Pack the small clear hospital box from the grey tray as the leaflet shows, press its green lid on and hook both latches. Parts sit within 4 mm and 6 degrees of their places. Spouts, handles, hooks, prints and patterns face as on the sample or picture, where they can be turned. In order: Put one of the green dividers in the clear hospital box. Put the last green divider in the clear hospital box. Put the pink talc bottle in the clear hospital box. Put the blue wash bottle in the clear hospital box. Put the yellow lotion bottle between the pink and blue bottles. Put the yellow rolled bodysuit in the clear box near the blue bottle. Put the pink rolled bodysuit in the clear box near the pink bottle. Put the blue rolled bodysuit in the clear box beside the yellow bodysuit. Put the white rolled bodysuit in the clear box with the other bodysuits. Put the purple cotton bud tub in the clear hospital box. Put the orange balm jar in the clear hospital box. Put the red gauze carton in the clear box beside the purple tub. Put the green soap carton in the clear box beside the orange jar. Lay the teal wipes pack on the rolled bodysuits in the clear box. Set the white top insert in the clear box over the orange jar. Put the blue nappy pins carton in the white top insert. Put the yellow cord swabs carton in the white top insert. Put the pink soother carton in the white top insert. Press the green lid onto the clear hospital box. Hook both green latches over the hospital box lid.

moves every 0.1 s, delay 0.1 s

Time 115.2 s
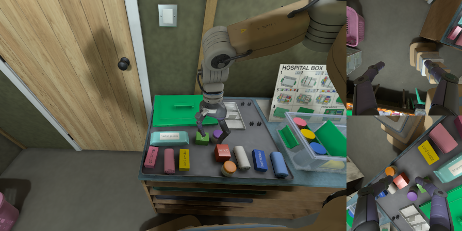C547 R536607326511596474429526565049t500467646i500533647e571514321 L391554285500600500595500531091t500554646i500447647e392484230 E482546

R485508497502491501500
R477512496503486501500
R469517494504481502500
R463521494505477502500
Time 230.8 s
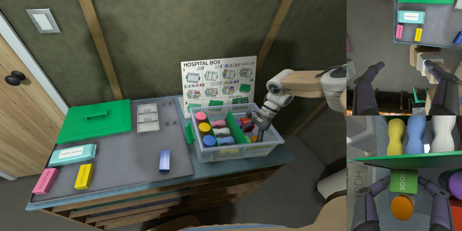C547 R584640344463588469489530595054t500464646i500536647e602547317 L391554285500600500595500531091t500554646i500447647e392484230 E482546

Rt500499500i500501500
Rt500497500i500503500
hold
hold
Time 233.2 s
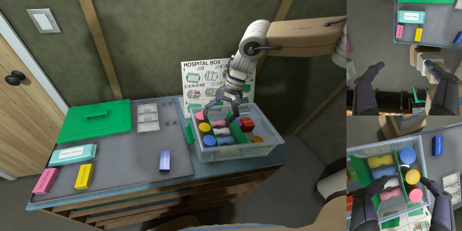C547 R543607347480596480402481507071t500456646i500544647e591521320 L391554285500600500595500531091t500554646i500447647e392484230 E482546

R492498500503492501500
R496498499502496500500
R498498499501498500500
hold
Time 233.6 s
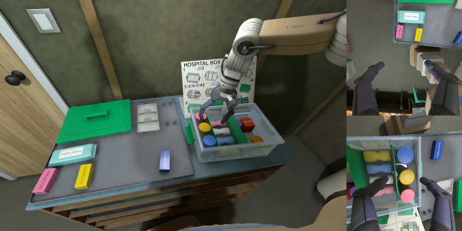C547 R541607347482597481402481498071t500456646i500544647e589521321 L391554285500600500595500531091t500554646i500447647e392484230 E482546

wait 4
R501499499
hold
R501499499
hold
hold
hold
B501505502
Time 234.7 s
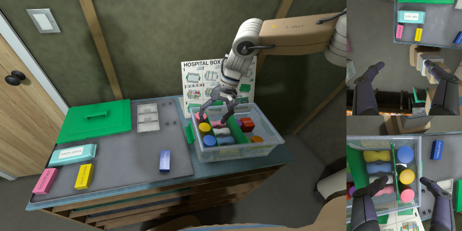C547 R541607348481596481402481498071t500456646i500544647e588521321 L391554285500600500595500531091t500554646i500447647e392484230 E482546

B503515506
R498498498 B505526509
B506536513
B508545517
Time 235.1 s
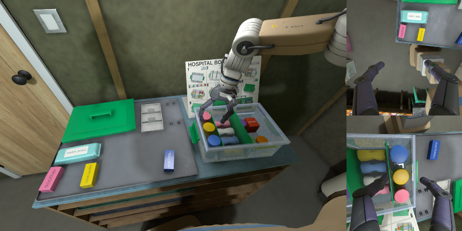C547 R540607347481596481402481498071t500456646i500544647e584521321 L390554285500600500595500531091t500554646i500447647e388485228 E482546

B510553520
B510558521
B510561523
B511565525
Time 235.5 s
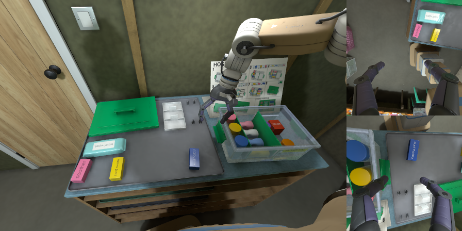C547 R541607347481596481402481498071t500456646i500544647e584521321 L391554285500600500595500531091t500554646i500447647e388484228 E482546

B511565525
B511564523
B511561522
B509553520
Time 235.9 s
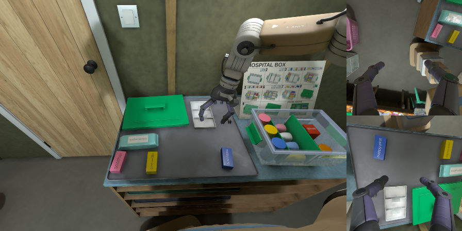C547 R541607348482596481402481498071t500456646i500544647e585521321 L391554285500600500595500531091t500554646i500447647e389484228 E482546

B508546518
B507539515
B505530511
B503519507
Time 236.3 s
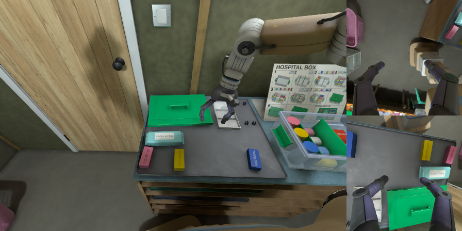C547 R541607348482597481402481498071t500456646i500544647e590521321 L392554285500600500595500531091t500554646i500447647e393484230 E482546

B502508503
hold
hold
hold
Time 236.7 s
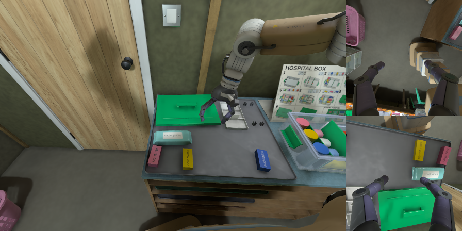C547 R542607348481596481402481498071t500456646i500544647e589521321 L392554285500600500595500531091t500554646i500447647e393484230 E482546

hold
hold
hold
hold
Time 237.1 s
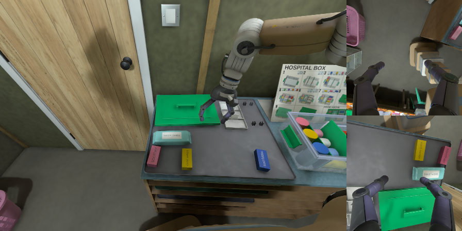C547 R541607348481596481402481498071t500456646i500544647e589521321 L391554285500600500595500531091t500554646i500447647e392484230 E482546

R498500499501497500500
R493503499502492501500
R486506500504486501500
R479510501506479501500
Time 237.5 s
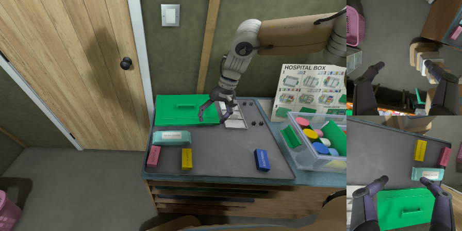C547 R539609348482597482403480490071t500456646i500544647e585521322 L391554285500600500595500531091t500554646i500447647e392484230 E482546

R472514501507471501500
R467517502508465501500
R464518502509462501500
R462519502509460501500
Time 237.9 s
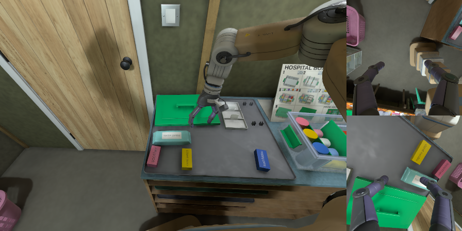C547 R526616349489598485418482445071t500456646i500544647e569523324 L391554285500600500595500531091t500554646i500447647e392484230 E482546

R463519502508460500500e451516500
R464519503507460500500e451522497
R468517502506465500500e457522494
R472514501505470499500e459519491
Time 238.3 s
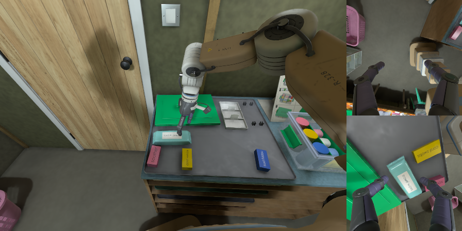C547 R512623350495599490457489410071t500456646i500544647e554529324 L391554285500600500595500531091t500554646i500447647e392484230 E482546

R479510501504477499500e467517490
R485507501503482500500e476514492
R491505500502488500500e483511494
R495503499501492500500e488508494
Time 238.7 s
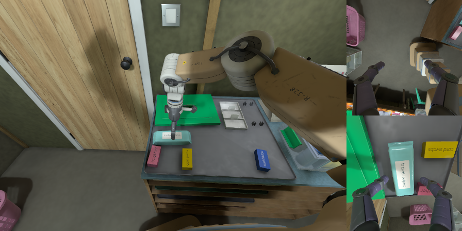C547 R502629351499600494494494400071t500456646i500544647e540535320 L391554285500600500595500531091t500554646i500447647e392484230 E482546

R498502499501496500500
R499500499501498500500
hold
hold
